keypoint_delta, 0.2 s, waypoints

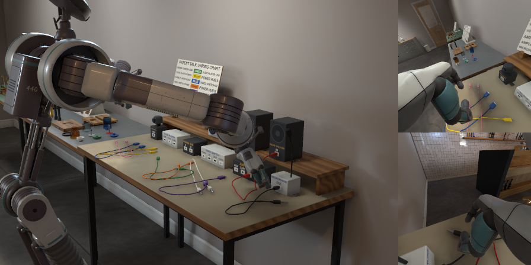R 274 700 1818, 52 85 -3, -6 0 -100, 15, tips 24 33 133, 26 83 135, 9 54 93. L -381 535 2497, 20 97 15, 59 0 -81, 20, tips 24 -30 134, 25 -87 135, 8 -54 93. Base. Camera 1571, 0 26 97, 100 0 0

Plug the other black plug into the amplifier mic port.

R504539509507498482493498474t500500500i500500500m500500500 L500501500503500497498500504t500500500i500500500m500500500 B500500500
